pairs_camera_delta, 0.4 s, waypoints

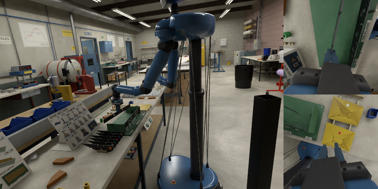R 28 -42 1882, -25 95 18, -17 -23 96, 26. L -215 160 1555, 8 97 24, 90 3 -44, 4. Base. Camera 1434, -9 -96 -25

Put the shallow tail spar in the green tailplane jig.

R: position x=+0 y=+0 z=-1 | L: position x=+13 y=-5 z=+48 rotation rx=-0.1 ry=-4.8 rz=-1.3 grip=-4 | base forward=+0 left=+0 turn_left=+0.0
